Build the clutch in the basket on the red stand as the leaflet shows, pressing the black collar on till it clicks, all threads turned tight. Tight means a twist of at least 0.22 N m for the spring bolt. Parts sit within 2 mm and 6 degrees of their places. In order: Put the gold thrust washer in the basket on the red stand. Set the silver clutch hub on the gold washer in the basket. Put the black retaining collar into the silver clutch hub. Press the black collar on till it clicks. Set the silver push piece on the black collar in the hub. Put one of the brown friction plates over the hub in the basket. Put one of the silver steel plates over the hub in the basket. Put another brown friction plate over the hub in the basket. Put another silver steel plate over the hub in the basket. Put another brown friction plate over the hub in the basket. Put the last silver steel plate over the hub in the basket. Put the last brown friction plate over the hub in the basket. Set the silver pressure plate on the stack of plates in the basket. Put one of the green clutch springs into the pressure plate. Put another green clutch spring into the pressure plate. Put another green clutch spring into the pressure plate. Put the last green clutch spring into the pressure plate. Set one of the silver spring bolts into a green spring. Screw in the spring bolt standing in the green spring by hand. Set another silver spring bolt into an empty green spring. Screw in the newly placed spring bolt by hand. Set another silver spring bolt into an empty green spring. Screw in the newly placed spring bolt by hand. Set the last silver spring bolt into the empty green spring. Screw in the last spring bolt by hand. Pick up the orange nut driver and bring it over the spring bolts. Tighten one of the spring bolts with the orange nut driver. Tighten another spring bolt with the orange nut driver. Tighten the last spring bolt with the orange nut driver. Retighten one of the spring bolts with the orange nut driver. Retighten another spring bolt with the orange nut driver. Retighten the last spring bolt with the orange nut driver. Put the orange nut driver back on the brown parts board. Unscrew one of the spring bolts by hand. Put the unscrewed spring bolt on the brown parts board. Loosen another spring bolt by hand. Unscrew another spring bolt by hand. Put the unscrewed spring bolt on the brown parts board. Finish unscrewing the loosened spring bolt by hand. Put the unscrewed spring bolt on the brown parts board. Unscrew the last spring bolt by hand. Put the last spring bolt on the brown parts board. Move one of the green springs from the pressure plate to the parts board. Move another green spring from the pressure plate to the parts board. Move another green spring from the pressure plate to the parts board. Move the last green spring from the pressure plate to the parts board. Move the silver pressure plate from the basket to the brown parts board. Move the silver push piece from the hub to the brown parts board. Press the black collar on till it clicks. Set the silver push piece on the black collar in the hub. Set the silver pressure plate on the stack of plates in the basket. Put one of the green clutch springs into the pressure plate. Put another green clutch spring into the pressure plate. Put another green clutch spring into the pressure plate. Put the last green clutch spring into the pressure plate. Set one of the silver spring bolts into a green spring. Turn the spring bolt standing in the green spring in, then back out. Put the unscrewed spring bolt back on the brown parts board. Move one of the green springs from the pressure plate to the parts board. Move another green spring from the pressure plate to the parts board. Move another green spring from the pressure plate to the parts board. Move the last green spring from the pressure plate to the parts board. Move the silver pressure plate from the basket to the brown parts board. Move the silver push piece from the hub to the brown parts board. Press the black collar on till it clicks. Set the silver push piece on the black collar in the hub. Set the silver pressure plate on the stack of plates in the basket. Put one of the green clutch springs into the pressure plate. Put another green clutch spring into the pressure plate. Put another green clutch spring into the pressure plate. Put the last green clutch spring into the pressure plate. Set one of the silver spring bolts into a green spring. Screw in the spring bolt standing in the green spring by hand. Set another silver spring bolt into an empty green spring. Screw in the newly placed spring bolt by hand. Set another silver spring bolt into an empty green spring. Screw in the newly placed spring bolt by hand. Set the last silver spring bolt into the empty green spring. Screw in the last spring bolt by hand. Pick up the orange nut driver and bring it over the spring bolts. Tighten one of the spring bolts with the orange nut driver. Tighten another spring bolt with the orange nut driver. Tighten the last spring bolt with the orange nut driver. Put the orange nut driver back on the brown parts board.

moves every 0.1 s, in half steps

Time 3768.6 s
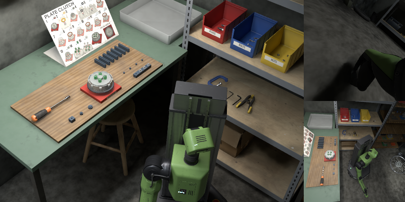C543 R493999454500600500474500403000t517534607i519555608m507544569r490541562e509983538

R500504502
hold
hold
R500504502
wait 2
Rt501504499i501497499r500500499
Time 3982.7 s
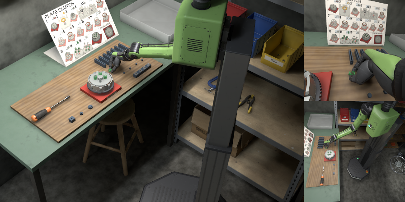C543 R462854694460590483460500592006t516531625i516559626m506544569r490542561e556786654

Rt500497500i500503500
Rt500496500i500504500
hold
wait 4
R500502500
R500504500
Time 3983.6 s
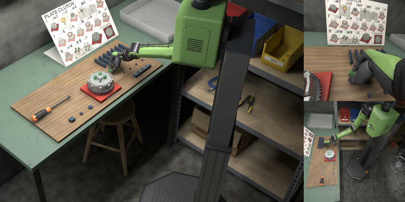C543 R462854694460590483460500592012t516527625i516563626m506544569r490542561e556786654

hold
Rt499499500i499501500
Rt499505500i500494499m500500506r500499505
Rt499506500i500493500
hold
Rt499507500i500494500m500500501
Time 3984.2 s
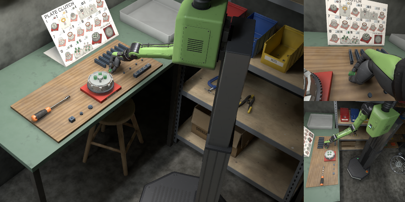C543 R462854694460590483460500592007t516529625i516558626m506544574r490540566e556786654

Rt499504499i500495498
Rt500507498i502492497m500500497r500500498
Ri501493497r500500497
Ri501494498m500500497
Rm500500497r500500497
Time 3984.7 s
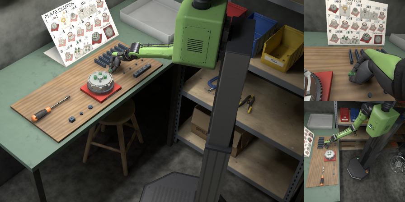C543 R462854694460590483460500592005t516530625i516556626m506544572r490541563e556786654

hold
Rm500500497r500500497
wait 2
R500502504m500500498r500501499
R500500504
R500496502500500498500
R500494502i501495498
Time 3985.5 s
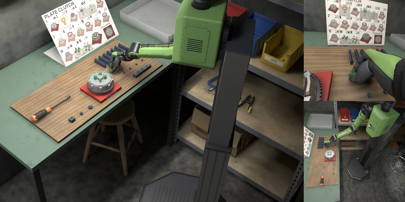C543 R462854694461590483460500592005t516530625i516556626m506544567r490541559e556786654

R500492502t500506499i501496499m500500501
R500492500500500500500r500500501
hold
hold
hold
hold
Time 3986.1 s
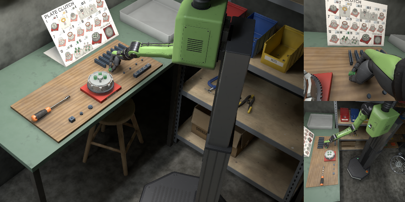C543 R462852694461590483460500592005t516531625i516558626m506544568r490542560e556786655

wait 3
R504490496
R510480491
R512478491502496498500
R510484491506492498500
R506490494510488499500
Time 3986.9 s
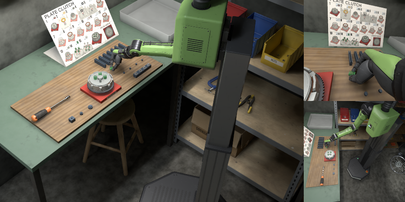C543 R463849693462591484458499591005t516531625i516558626m506544568r490542560e560786655

R504498496512484497500
R504500498514482497500
R504500496514482497500
R504500496514482499500
R504500496514482497500
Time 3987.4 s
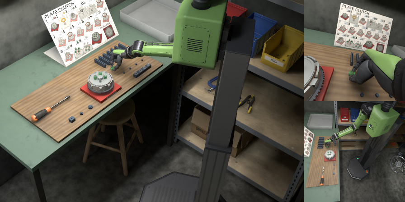C543 R465848692466593489445489583005t516531625i516558626m506544568r490542560e562786655

R504500496514482497500
R504500496514484497500
R504500494514484499500
R504500494514482499500
R504500494514482497500t501505499i500494498
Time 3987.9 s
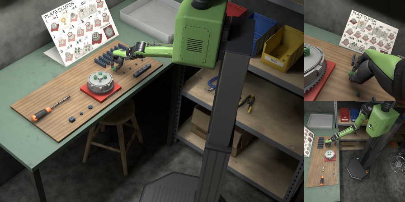C543 R466848691469595496433481571005t516531625i516558626m506544568r490542560e565786654

R504500494514484497500
R504500494514484497500
R506500494516484497500
R506500494516482499500
R506500494516484499500
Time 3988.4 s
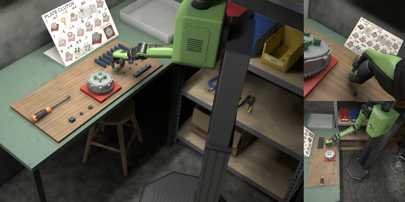C543 R467848690471596505422474557005t516530625i516557626m506544568r490542560e567786654

R504502494516484497500
R504502494516484497500
R506502492516484497500
R506500494516484499500
R504500494516484499500
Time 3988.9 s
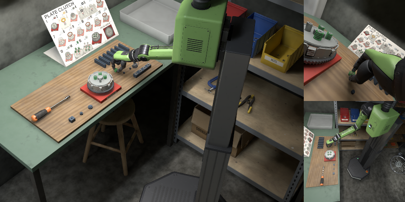C543 R468849689471595514415468541005t516530625i516557626m506544568r490542560e569786653

R506502494516484497500
R506502492516484497500
R506502492516486499500
R506502492516486499500
R506502492518486497500
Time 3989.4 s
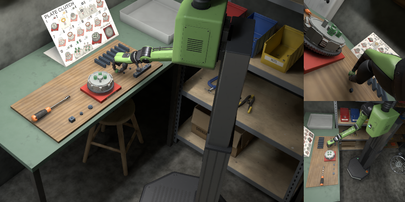C543 R470849688470592524410465525005t516530625i516557626m506544568r490542560e571786651

R504500492518484497500
R506500492518486499500
R506502492516486499500
R505504490518486499500
R505502490518486499500
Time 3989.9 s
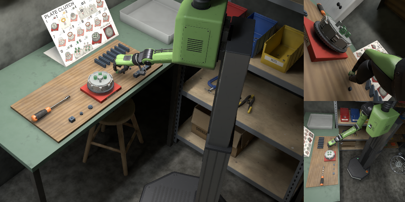C543 R471849686468588535407464507005t516530625i516557626m506544568r490542560e573786650

R508502492518486499500
R508502492518486499500
R508504492518488497500
R508502492518488497500
R506502492518488499500
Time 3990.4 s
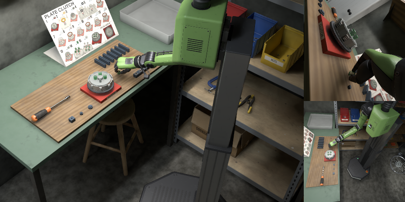C543 R472850685465582545407466490005t516530625i516557626m506544568r490542560e575786648

R505502490518486499500
R507502490520488499500
R507502490520488499500
R508502492520488499500
R508502492520488499500
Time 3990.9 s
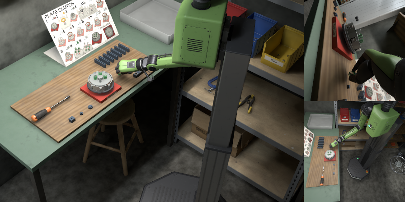C543 R474850683460574554408470474005t516530625i516557626m506544568r490542560e577786646

R508502492518488499500
R507502490518490499500
R507502490520490499500
R507502490520488499500
R510502491520490499500
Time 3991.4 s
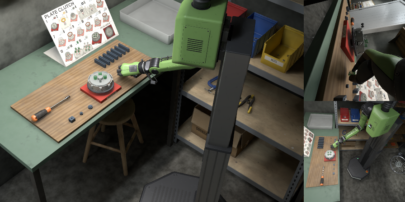C543 R476850681455564562411476460005t516530625i516557626m506544568r490542560e578787643

R510502491520490499500
R509502489520490499500
R509502489520490499500
R510502491520490499500
R508502492522490499500
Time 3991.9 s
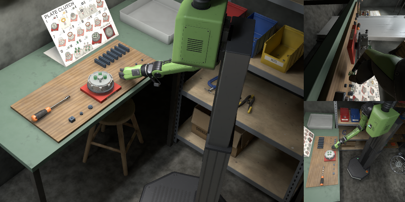C543 R478850679450553569415485449005t516530625i516557626m506544568r490542560e580787641

R508502492520492499500
R508502492516492499500
R508500494512494499500
R504500496508496500500
hold
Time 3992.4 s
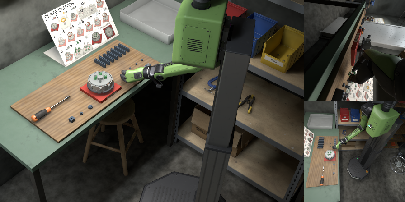C543 R479850677446543572418493443005t516530625i516557626m506544568r490542560e581787639

hold
hold
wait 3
R500506500
R500512500500500500500
R500514500
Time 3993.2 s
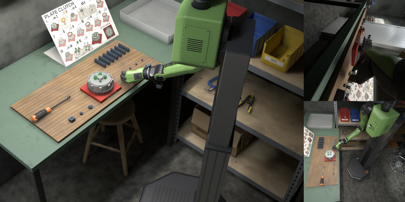C543 R479851677446543572418494443005t516530625i516557626m506544568r490542560e581787639

R500512500
R500510498500500500500
R500506498
hold
hold
